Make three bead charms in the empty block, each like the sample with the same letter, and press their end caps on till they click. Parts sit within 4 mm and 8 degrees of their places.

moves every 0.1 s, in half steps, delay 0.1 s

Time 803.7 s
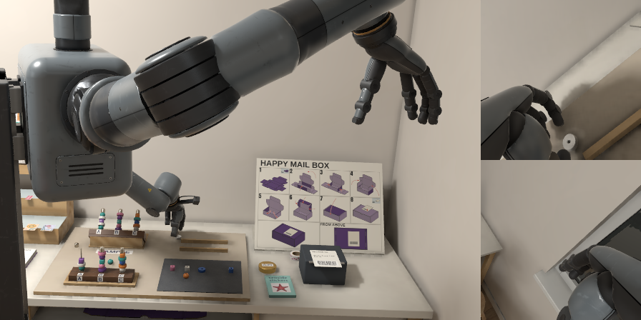C516 R561545472501600500591499541096t517487622i529606623m506607625r482607621e485526397 L454690667500600500499500400018t517478608i526430609m506457574r487460566e383593612

L500502500
L499514502
L499526502
L500528500
L500524500
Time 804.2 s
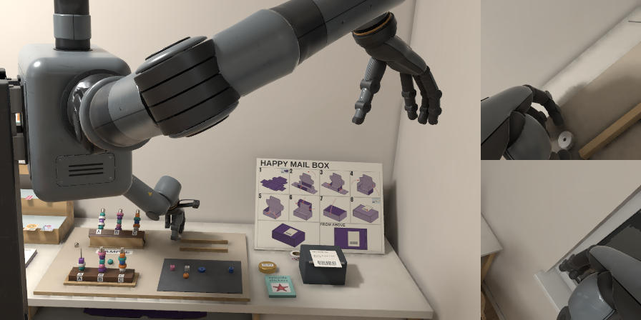C516 R561545472501600500591499541096t517487622i529606623m506607625r482607621e485526397 L454694667500600500499500400018t517478608i526430609m506457574r487460566e386595611

L500514500
hold
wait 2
L500504500t500495501i500504501
L500502500
Lt500496500i500505500
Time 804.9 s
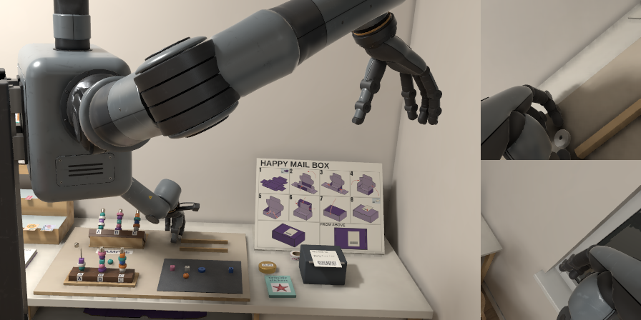C516 R561545472501600500591499541096t517487622i529606623m506607625r482607621e485526397 L454695667500600500499500400015t517476608i526432609m506457574r487460566e386596610

Lt500498500i499505500
Lt500498500i499505500
Li500505500
Lt500497500i500505500
Lt500501500i500501500
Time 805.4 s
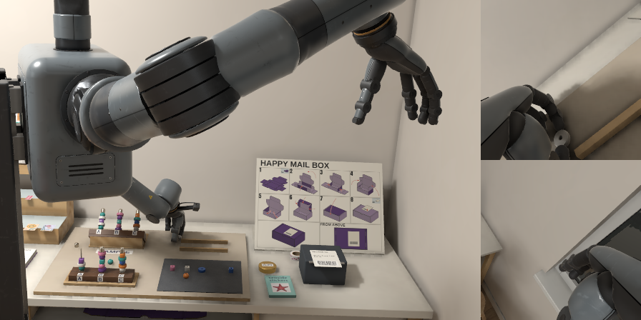C516 R561545472501600500591499541096t517487622i529606623m506607625r482607621e485526397 L454695667500600500499500400008t517472608i525439609m506457574r487460566e386596611

Lt500499499i500501499
L498502499t501497499i500503498m500500497r500500497
L498496499t501495499i500504498
L496472499t501495499m500500497r500500497
L494444493t501494498i500506498m500500497r500500497e472464517
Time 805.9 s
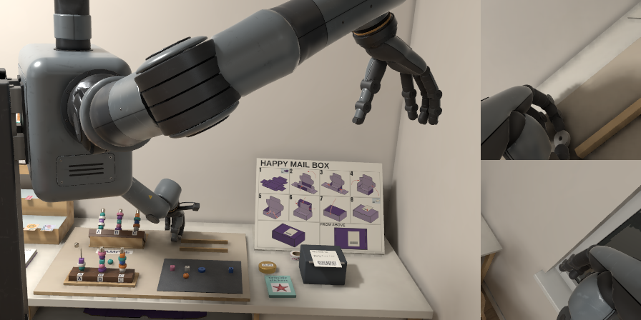C516 R561545472501600500591499541096t517487622i529606623m506607625r482607621e485526397 L454695667500600500499500400007t517471607i525440608m506457572r487460564e386596611

L481426477500498500500m500500497r500500497e452448518
L467420459500496500500m500500497r500500497e439442513
L451436440500492500500i499507497m500500497r500500497e435448502
L441458425500490500500m500500497
L435474419499488502500m500500497r500499498
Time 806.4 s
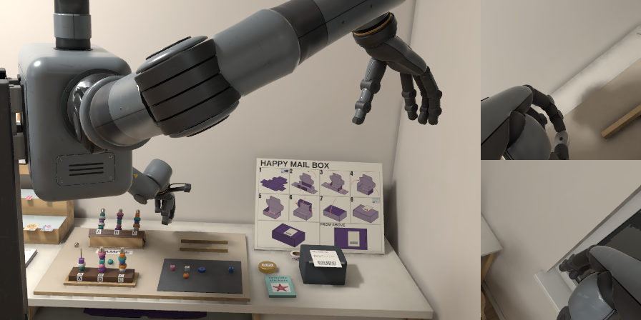C516 R561545472501600500591499541096t517487622i529606623m506607625r482607621e485526397 L444676655501600501504501400006t517471607i525440609m506456567r487460559e369581613

L433484418497488501500
L432488417498490499500m500499498r500499499e449468476
L432488415500490500500e452468475
L432488415499490502500r500499499e455472472
L432488417499488502500e459476469
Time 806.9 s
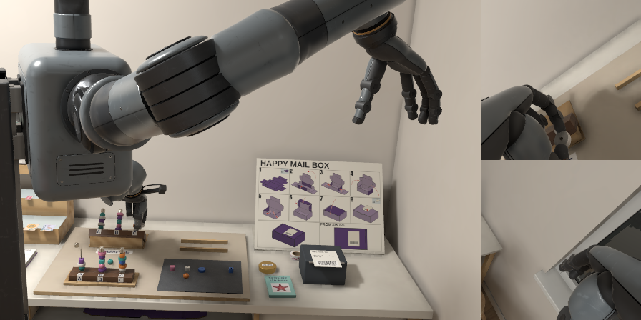C516 R561545472501600500591499541096t517487622i529606623m506607625r482607621e485526397 L426671632500600500514500401006t517471607i525440609m506455564r487458557e355572605

L433488418500488500500e457474466
L434488416500490500500e461472468
L433488418498490499500
L433488418497490501500
L433488418499490502500e466474461
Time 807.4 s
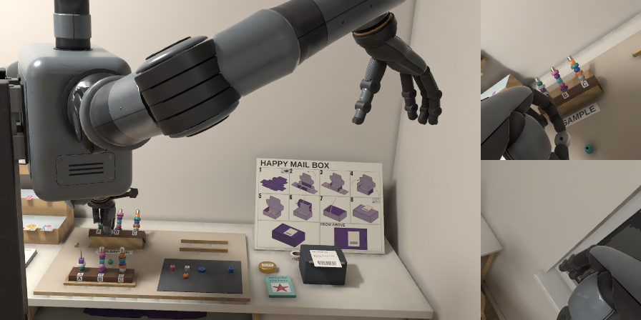C516 R561545472501600500591499541096t517487622i529606623m506607625r482607621e485526397 L407667609500600500524500403006t517471607i525440609m506455564r487458557e344565596

L436490421500490500500e473474466
L448492436500492500500
L462494455500494500500
L482496476
hold
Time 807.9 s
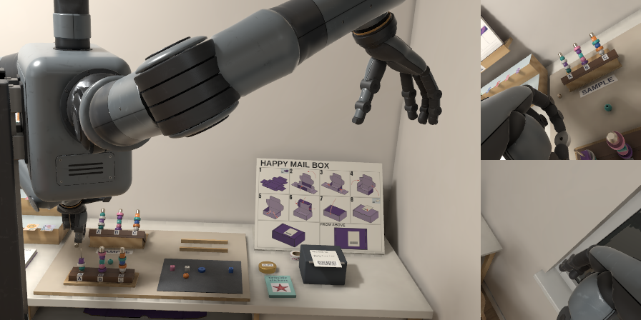C516 R561545472501600500591499541096t517487622i529606623m506607625r482607621e486526397 L395665594500600500530500405006t517471607i525440609m506455564r487458557e338560588

hold
hold
L502516501
L504532500
L503532499
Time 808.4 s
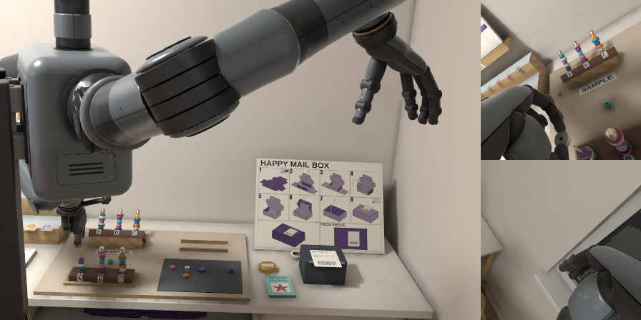C516 R561545472501600500591499541096t517487622i529606623m506607625r482607621e486526397 L396668594500600500530500405006t517471607i525440609m506455564r487458557e338563587

L502524501
L502522501
L500526500t500496499i500505497e506520500
L500532500t500499500i500502499e508524501
L500534500t500501500i500499500
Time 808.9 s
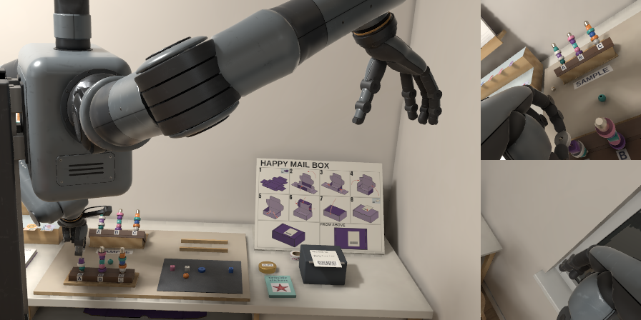C516 R561545472501600500591499541096t517487622i529606623m506607625r482607621e485526397 L396676594500600500530500404007t517471608i525440609m506455564r487458557e340569586

L500522500t500502500
Lt500502500i500498500
Lt500503500i500497500
Lt501505500i501493500m500500502r500501501
Lt501503500m500501505r500501505
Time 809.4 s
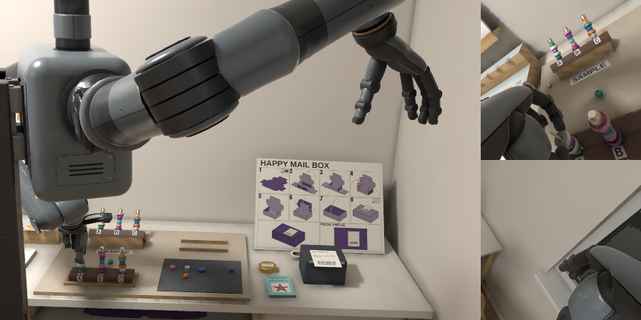C516 R561545472501600500591499541096t517487622i529606623m506607625r482607621e485526397 L396679594500600500530500404013t517475607i525436609m506455564r487458557e340571585

Lt500501500m500501507r500502506
L500496500t500499500m500501507r500502506
L500472500m500500506r500501505
L501442503t500499500
L508422514500498500500r500499502e495442524
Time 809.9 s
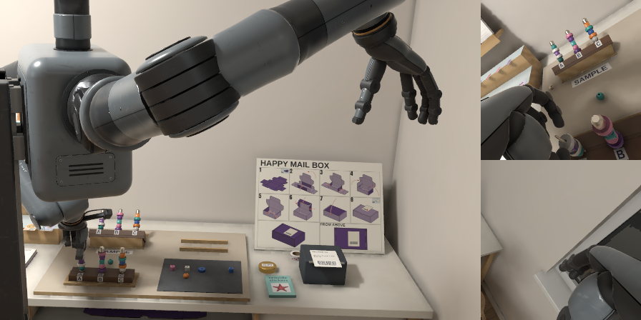C516 R561545472501600500591499541096t517487622i529606623m506607625r482607621e485526397 L396672594500600500530500405015t517476607i526432609m506457574r487460565e339566586

L520422531500494500500e501446530
L537458560499486502500r500500501e509490525
L548502579499480502500e521542517
L549542577500478500500e531578510
L541570565500478500500e537592504
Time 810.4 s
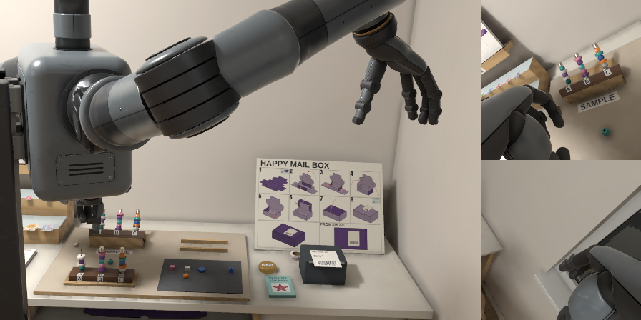C516 R561545472501600500591499541096t517487622i529606623m506607625r482607621e486526397 L406666610500600500543500410014t517475608i526432609m506456574r487460567e343569592

L527588545500478500500e540592496
L516594526502480501500e541584488
L507582509502484501500e534566485
L504558501501488498500e524542488
L501532498
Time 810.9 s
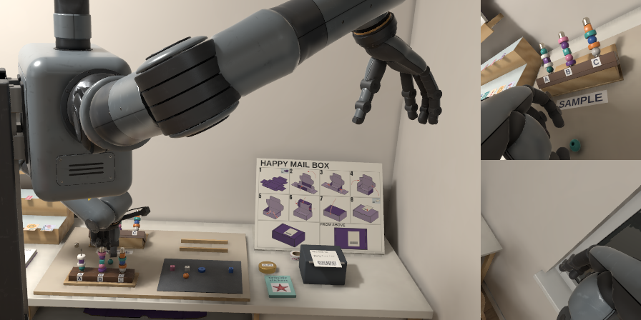C516 R561545472501600500591499541096t517487622i529606623m506607625r482607621e485526397 L410688617500600500557500418014t517475608i526432609m506456574r487460567e352588590

L500510500500498500500
hold
hold
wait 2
L497510501
L497522501t500497500i500503500
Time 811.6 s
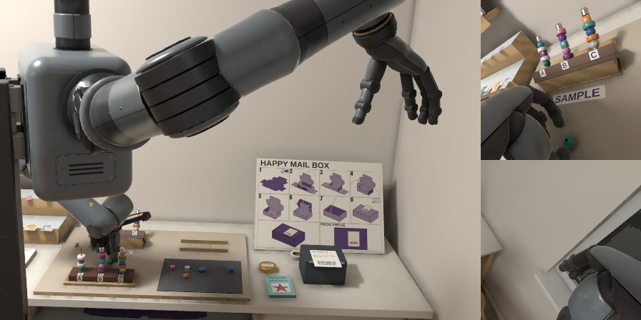C516 R561545472501600500591499541096t517487622i529606623m506607625r482607621e486526397 L410690617500600500558500419014t517475608i526432609m506456574r487460567e353590589

L500524500t500495500i500505500
L500520500i500505500
L500512500i500505500
Li500505500
Lt500499500i500505500
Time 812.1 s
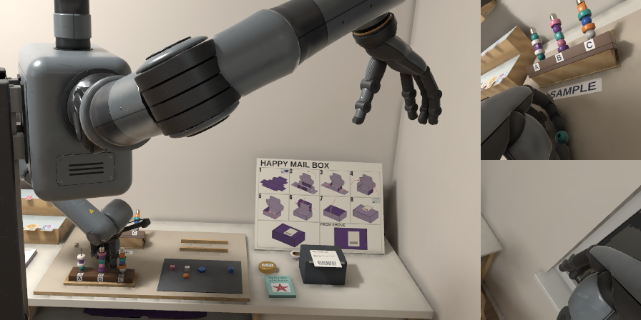C516 R561545472501600500591499541096t517487622i529606623m506607625r482607621e486526397 L410695617500600500558500419006t518470608i525438609m506456574r487460567e355592589

Lt500498500i500505500
Lt500501499i500501499
Lt500498499i500502498m500500499r500500498
L500496500t501495498i500504497m500500497r500500497
L500474500
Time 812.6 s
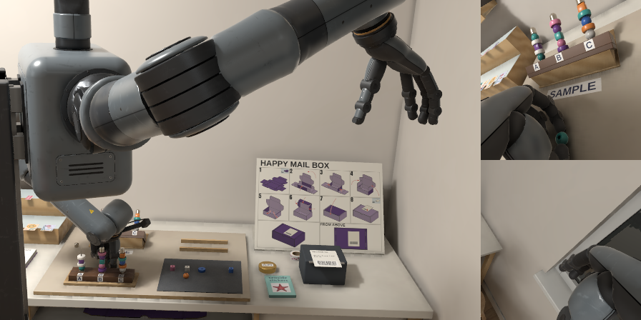C516 R561545472501600500591499541096t517487622i529606623m506607625r482607621e486526397 L410695617500600500558500419005t517470607i525442608m506456574r487460566e355592589

L500452500t501494498i500506498m500500497r500500497
L496430499t501496499i500504499m500500497r500500497e476460512
L496414494t501497499i500503499m500500497r500500497e471450514
L488414482500502500500m500500497r500500497e465444506
L478424468500506500500m500500497r500499498e465442497
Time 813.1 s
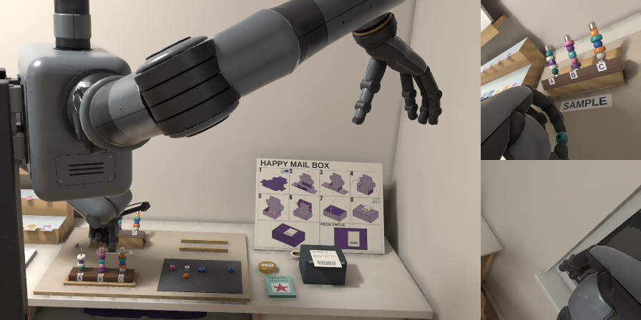C516 R561545472501600500591499541096t517487622i529606623m506607625r482607621e485526397 L409677616500600500558500418004t517470607i525442609m506456569r487460561e347581591

L471444454500516500500t501496498i500504498m500500497r500499498e465436495
L466462444500526500500t501495498r500499498e470432499
L459480435500532500500i500505498m500499498r500499498e475436497
L456492431500530500500i500504498m500499498e479446494
L463498440500524500500i500505498r500499499e487462495
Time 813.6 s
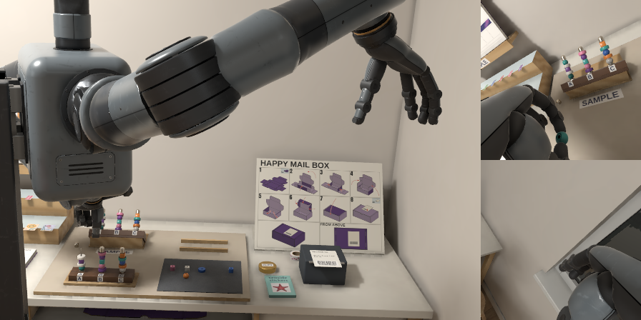C516 R561545472501600500591499541096t517487622i529606623m506607625r482607621e485526397 L400666601500600500540500408004t517469607i525442609m506456565r487458558e340564589

L474500457500516500500t501494498r500499499
L485502479500508500500t501495499m500500499
L496502494t501497499i500503498
Lt501498500i500502499m500500501r500500501
Lt501498499m500500503r500501502
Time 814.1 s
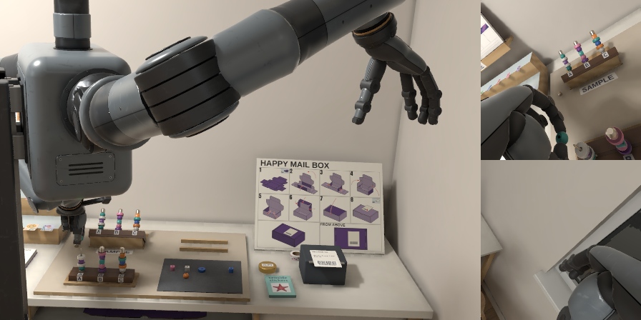C516 R561545472501600500591499541096t517487622i529606623m506607625r482607621e486526397 L396666594500600500530500405004t517469607i525442609m506455563r486457557e339561589

L500502500
L502514501r500501502
L502526501
L502526501
L500520500
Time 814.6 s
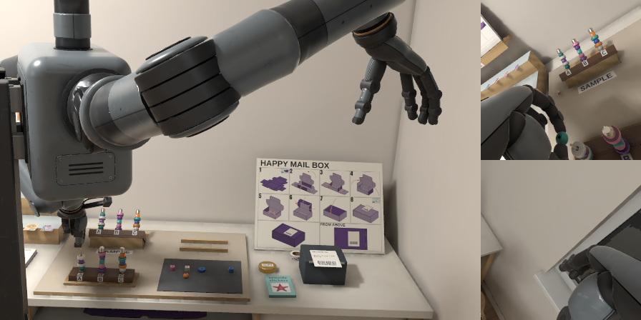C516 R561545472501600500591499541096t517487622i529606623m506607625r482607621e486526397 L396669594500600500530500405004t517469607i525442609m506455566r487459559e339565587

L500518500
L500518500t501498500i500502499m500500501
L500520500t500499500i500501500
L500522500t500501500i500499500m500500499
L500516500t500501500m500500499e505510504
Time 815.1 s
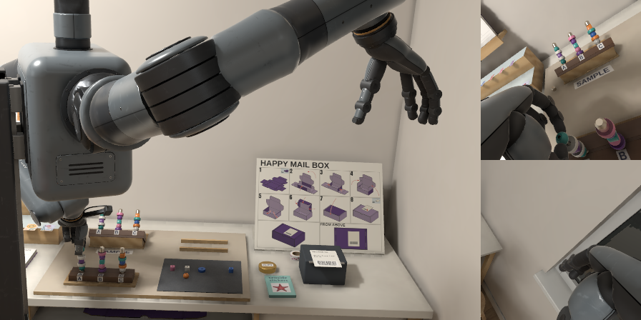C516 R561545472501600500591499541096t517487622i529606623m506607625r482607621e486526397 L396675594500600500530500405005t517470608i525442609m506455567r487459560e340569586

Lt500502500i500498500
Lt500503500i500497500
Lt500504500i500496500
Lt500502500i500495500m500501503r500501503
Lt500499500m500500505r500501505
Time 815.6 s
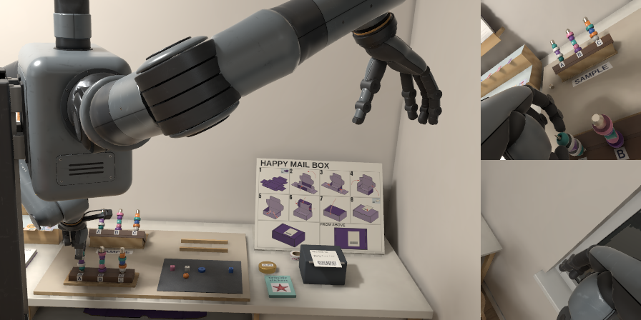C516 R561545472501600500591499541096t517487622i529606623m506607625r482607621e486526397 L396676594500600500530500405011t517474608i525438609m506455566r487459560e340569587

L500496500m500501507r500501505
L500472500r500500504
L502450505t501499500m500500504
L509446525500494500500i500500499
L520456549500486500500r500500501e506478522
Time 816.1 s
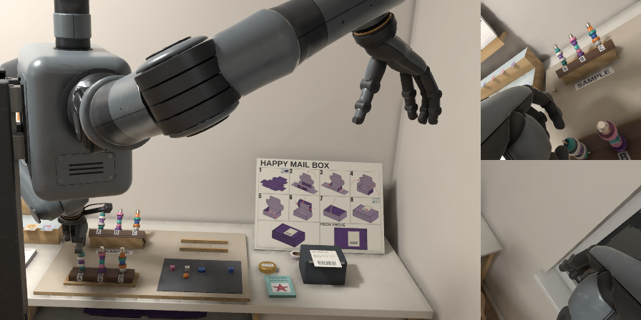C516 R561545472501600500591499541096t517487622i529606623m506607625r482607621e486526397 L396669595500600500531500405010t517472608i526435609m506456574r487460566e339563588

L526482564500476500500e511508517
L529504574500468500500e516538508
L528520582500464500500
L520526585500464500500
L503528581499464502500
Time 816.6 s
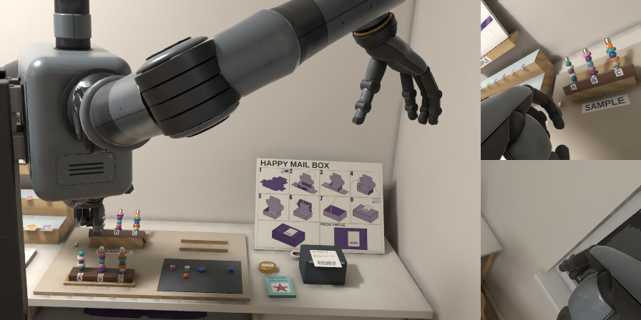C516 R561545472501600500591499541096t517487622i529606623m506607625r482607621e486526397 L403668614501600500555499417010t518472608i526435609m506456575r487460567e343572591

L486530574500464500500e519536505
L464530565502464501500e510520502
L446530560502464501500
L435530552500464500500
L427532544500464500500
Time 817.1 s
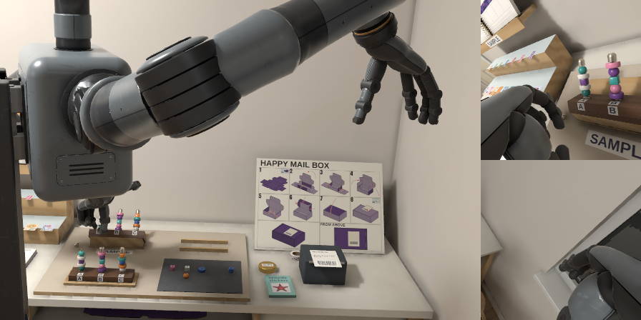C516 R561545472501600500591499541096t517487622i529606623m506607625r482607621e485526397 L395677633500600500580500440010t518472608i526435609m506456575r487460567e346579590

L430536537500466500500e503512493
L443540531500468500500
L461542523502474501500
L478542513502482501500
L491526505499492502500
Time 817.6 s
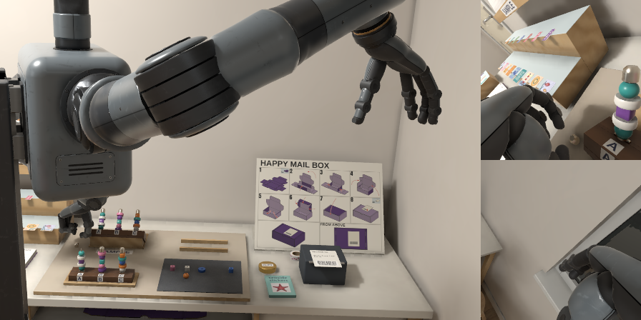C516 R561545472501600500591499541096t517487622i529606623m506607625r482607621e486526397 L379687641501600500594500466010t518472608i526435609m506456575r487460567e349585588

hold
hold
hold
L497512501
L497522501t500498500i500502500
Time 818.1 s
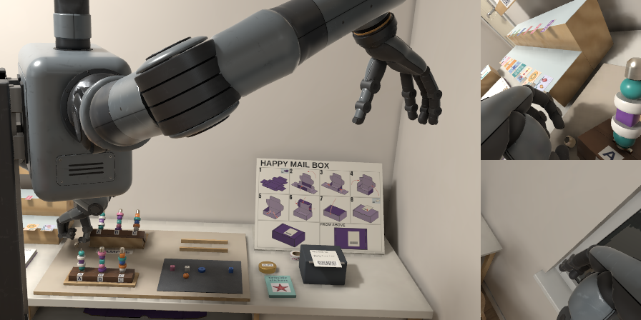C516 R561545472501600500591499541096t517487622i529606623m506607625r482607621e486526397 L379690641500600500595500468010t518472608i526435609m506456575r487460567e350586588

L499524502t500496500i500504500
L499520502i500504500
L500512500t500497500i500505500
Li500505500
Li500505500
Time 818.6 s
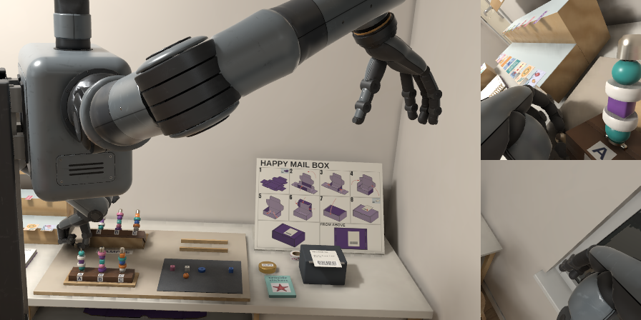C516 R561545472501600500591499541096t517487622i529606623m506607625r482607621e486526397 L378695642500600500595500468004t518468608i525440609m506456575r487460567e352589588

Lt500498500i500502500
Lt500500499i500501499
Lt500498498i500502498m500500498r500500498
L501496498t501496497i500505497m500500497r500500497
L509478488
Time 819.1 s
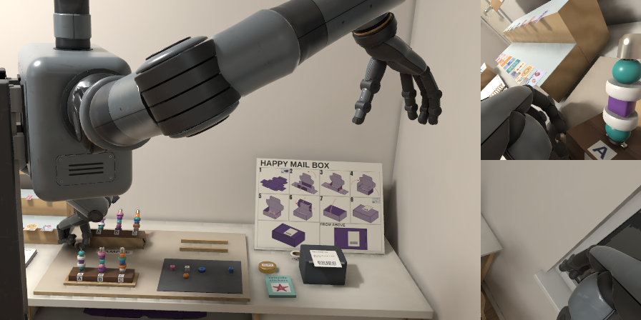C516 R561545472501600500591499541096t517487622i529606623m506607625r482607621e486526397 L378694642500600500595500468002t517468607i525443608m506456574r487460566e351589588

L520462478500504500500t501495498i500505498m500500497r500500497e481476499
L530456467500518500500t501495499m500500497r500500497e478468500
L537458456500532500500m500500497e477466499
L542458448500536500500i500505498m500500497r500500497e477466498
L545456440500538500500t501495499m500500497e479466498
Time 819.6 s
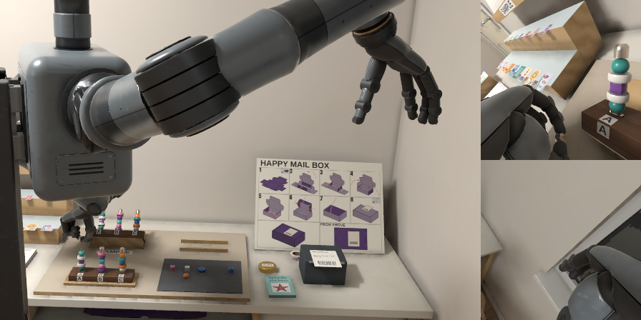C516 R561545472501600500591499541096t517487622i529606623m506607625r482607621e485526397 L386684633500600500588500453001t517467607i525443608m506456569r487460561e346581587

L541454434500538500500e479464498
L534454430500538500500t501494498m500500497r500499498e481462499
L526452424500536500500e479456498
L517452423500536500500e480452501
L508456424501538498500i499506497m500499498r500499498
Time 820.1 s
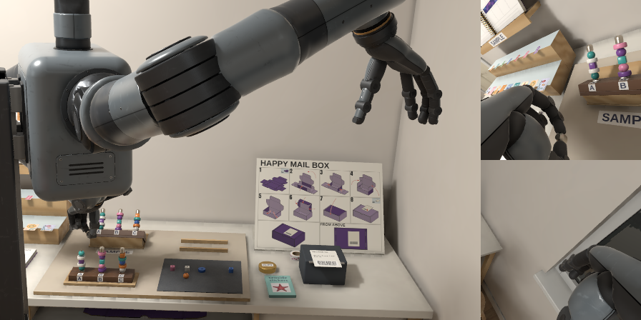C516 R561545472501600500591499541096t517487622i529606623m506607625r482607621e486526397 L395671615499600500566501425001t517467607i525443608m506456565r487459558e340570587

L501460425500538500500
L497470430498536499500
L497484441498536499500e493462508
L497502458500530500500e502484512
L499516474500520500500
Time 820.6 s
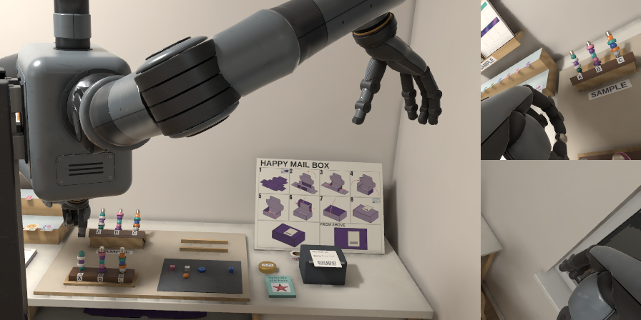C516 R561545472501600500591499541096t517487622i529606623m506607625r482607621e485526397 L396663596500600500537500407001t517467607i525444608m506455563r487458556e338560588

L501516487500510500500
hold
L498502499498500499500
hold
hold
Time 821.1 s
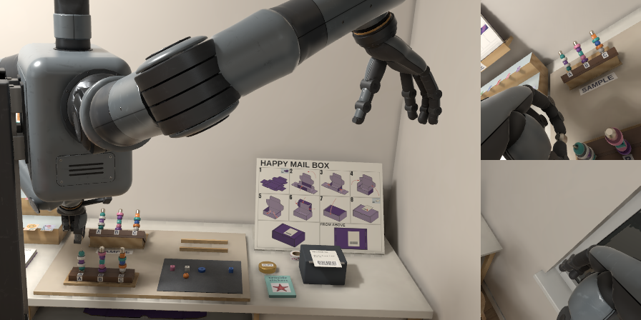C516 R561545472501600500591499541096t517487622i529606623m506607625r482607621e485526397 L396666594500600500530500405001t517467607i525444608m506455563r487458556e338561588

L502514501
L504526500
L503526499
L500518500
L500514500
